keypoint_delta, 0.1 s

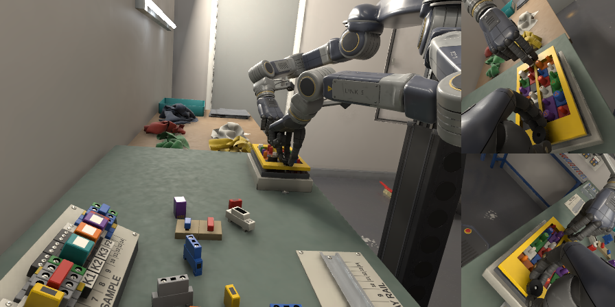R 157 241 1034, 0 100 1, 31 1 -95, 19, tips 14 29 124, 23 63 125, 6 64 125, -10 41 57, -21 41 52. L 173 242 832, 0 100 -1, 31 -1 -95, 19, tips 16 -29 124, 23 -62 125, 6 -64 125, -10 -42 57, -22 -41 52. Base. Camera 1179, 2 28 96, 100 -8 0

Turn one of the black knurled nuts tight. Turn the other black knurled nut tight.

R501501500513500486485499512t503511497i500498500m500496499r500501499l500500499 L497500499486501515515500489t498486496i499505498m500507497r499500499l500500500 B500500500
